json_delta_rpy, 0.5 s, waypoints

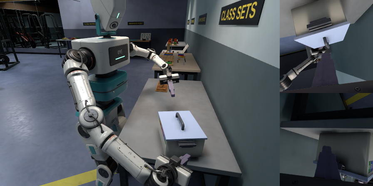R 592 -219 67, 26 90 -34, -96 28 0, 0. L 442 108 212, 40 -83 -39, 91 39 13, 0. Base. Camera 616 -768 606, -38 83 -40, 91 41 -1

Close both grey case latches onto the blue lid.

{"right": {"position": {"x": 0.1, "y": 0.0, "z": -0.1}}, "left": {"position": {"x": -3.0, "y": 7.7, "z": -118.8}, "rotation": {"roll": -5.9, "pitch": 5.5, "yaw": 2.7}}, "base": {"forward": 0.1, "left": 0.0, "turn_left": 0.0}}
